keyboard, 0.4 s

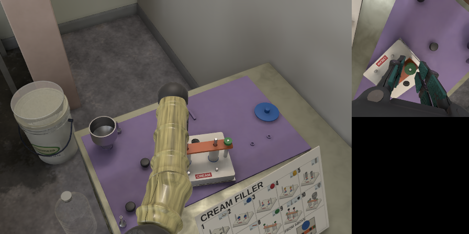R -7 985 693, 0 100 0, -65 0 76, 35. Base. Camera 1132, 0 77 64, 100 0 0

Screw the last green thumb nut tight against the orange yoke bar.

> d1 f1 x35
